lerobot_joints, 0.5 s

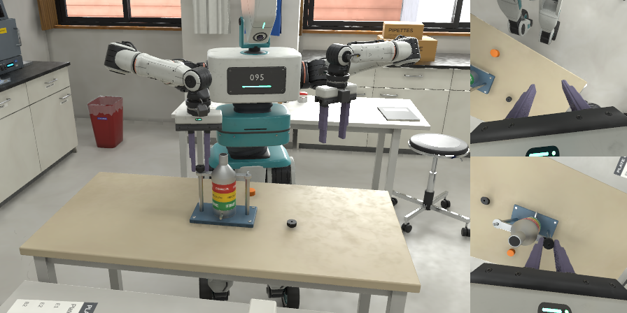R joints 118 42 -112 101 -70 84 56, 459 -203 162, 0 0 -100, -3 -100 0, 27. L joints 125 55 -104 124 114 -92 91, 349 220 203, 0 0 -100, -42 91 0, 69. Torso joints 314. Base. Camera 1684 -202 693, -92 8 -38, 8 100 0
{"right_j1.pos": 117.9, "right_j2.pos": 41.8, "right_j3.pos": -112.0, "right_j4.pos": 101.0, "right_j5.pos": -70.3, "right_j6.pos": 83.9, "right_j7.pos": 55.6, "right_grip.pos": 21, "left_j1.pos": 124.9, "left_j2.pos": 55.5, "left_j3.pos": -104.5, "left_j4.pos": 123.6, "left_j5.pos": 114.1, "left_j6.pos": -91.9, "left_j7.pos": 90.7, "left_grip.pos": 54, "t1.pos": 314.1, "forward.pos": 0.0, "left.pos": 0.0, "turn_left.pos": 0.0}

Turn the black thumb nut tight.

{"right_j1.pos": 122.0, "right_j2.pos": 40.3, "right_j3.pos": -117.9, "right_j4.pos": 101.0, "right_j5.pos": -67.3, "right_j6.pos": 80.3, "right_j7.pos": 115.0, "right_grip.pos": 10, "left_j1.pos": 124.8, "left_j2.pos": 55.5, "left_j3.pos": -104.6, "left_j4.pos": 123.7, "left_j5.pos": 113.9, "left_j6.pos": -91.7, "left_j7.pos": 90.7, "left_grip.pos": 54, "t1.pos": 315.6, "forward.pos": 0.0, "left.pos": 0.0, "turn_left.pos": 0.0}
